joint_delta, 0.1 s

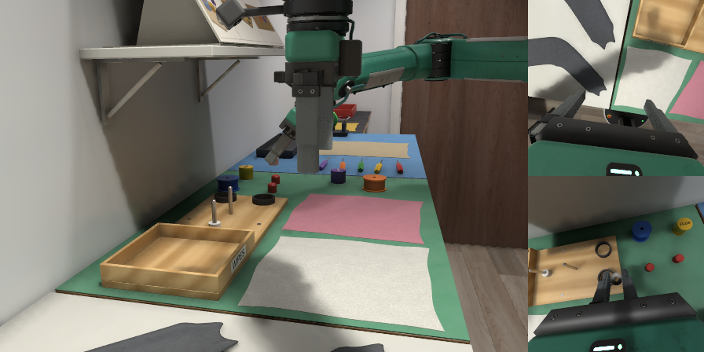R joints 92 45 -96 101 -123 67 66, 718 -223 105, 60 0 -80, -2 -100 -1, 21. L joints 107 49 -93 105 103 -97 57, 560 242 215, 0 0 -100, 0 -100 0, 110. Torso joints 515. Base. Camera 490 748 313, 24 -94 -24, -97 -24 -2

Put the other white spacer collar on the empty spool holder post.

R514432496453510512516479 L504499503498505495500500 T493 B500500500
